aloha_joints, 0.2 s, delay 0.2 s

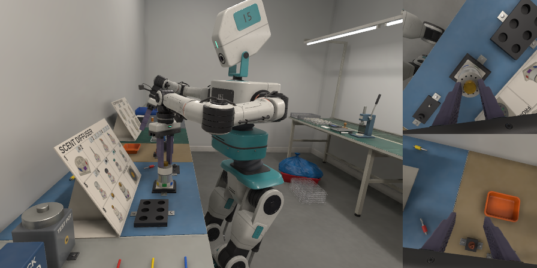R joints 93 74 -80 127 -102 90 64, 438 -329 179, 37 -8 -93, -21 -98 0, 60. L joints 87 24 -84 104 -92 95 -161, 414 58 112, 0 0 -100, 87 49 0, 35. Torso joints 353. Base. Camera 641 918 449, -39 -89 -24, -92 39 5
[1.517, 0.418, -1.466, 1.814, -1.599, 1.662, -2.810, 0.27, 1.616, 1.298, -1.393, 2.222, -1.777, 1.573, 1.122, 0.47, 0.353, 0.000, 0.000, 0.000]

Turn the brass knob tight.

[1.516, 0.418, -1.470, 1.815, -1.601, 1.658, -2.138, 0.27, 1.612, 1.300, -1.396, 2.224, -1.781, 1.569, 1.123, 0.47, 0.355, 0.000, 0.000, 0.000]
